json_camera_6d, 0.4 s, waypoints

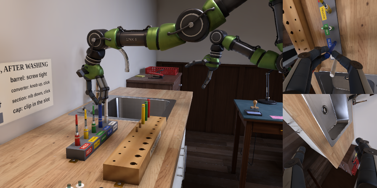R 300 -101 1349, -58 58 57, -53 -80 28, 126, tips 0 -75 146, 12 74 147, -12 74 147. L -166 25 960, 21 98 6, -83 14 54, 6, tips 0 12 146, 12 -12 147, -12 -10 147. Base. Camera 365, 2 -98 -20
{"right": {"position": [0.300, -0.101, 1.349], "rotation": [-0.622, 0.140, -0.770, -0.528, -0.801, 0.281], "gripper": 0.126, "thumb": [0.000, -0.075, 0.146], "index": [0.012, 0.074, 0.147], "middle": [-0.012, 0.074, 0.147]}, "left": {"position": [-0.166, 0.025, 0.960], "rotation": [-0.522, 0.159, -0.838, -0.827, 0.144, 0.543], "gripper": 0.006, "thumb": [0.000, 0.012, 0.146], "index": [0.012, -0.012, 0.147], "middle": [-0.012, -0.010, 0.147]}, "base": [0.000, 0.000, 0.000]}

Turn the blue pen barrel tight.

{"right": {"position": [0.300, -0.101, 1.349], "rotation": [-0.622, 0.139, -0.770, -0.527, -0.802, 0.281], "gripper": 0.126, "thumb": [0.000, -0.075, 0.146], "index": [0.012, 0.074, 0.147], "middle": [-0.012, 0.074, 0.147]}, "left": {"position": [-0.164, 0.025, 0.962], "rotation": [-0.886, 0.075, -0.458, -0.458, 0.030, 0.889], "gripper": 0.000, "thumb": [0.000, 0.003, 0.141], "index": [0.012, -0.004, 0.143], "middle": [-0.012, -0.002, 0.144]}, "base": [0.000, 0.000, 0.000]}
